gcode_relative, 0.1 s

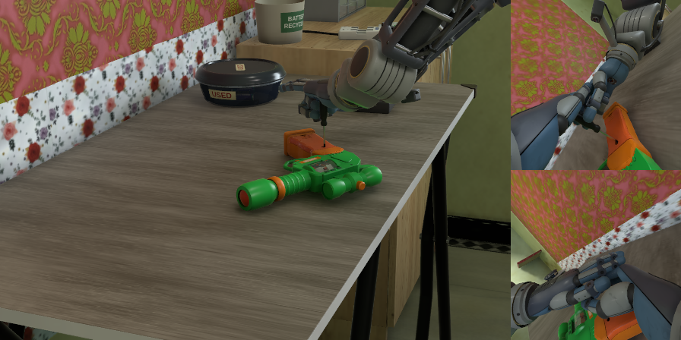R 822 -119 98, -9 99 -10, 99 8 -6, 9, tips 13 29 105, 20 50 105, 5 51 105, -9 37 46. L 830 -122 67, 28 -33 -90, -58 69 -44, 25, tips 47 -87 62, 22 -121 81, 3 -128 85, -15 -122 82. Camera 664 1171 446, 19 -93 -33, -98 -20 -2

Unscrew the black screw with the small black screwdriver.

T1 G91 G1 X0.0 Y0.0 Z0.0 A0.0 B0.0 C0.0 S16.3
T1 M100 (thumb) -0.1 -2.6 0.1
T1 M100 (index) 0.1 2.7 0.1
T1 M100 (middle) 0.0 2.6 0.0
T2 G91 G1 X0.0 Y0.0 Z0.0 A0.0 B0.0 C0.0 S24.1
T2 M100 (index) 0.1 2.7 2.7
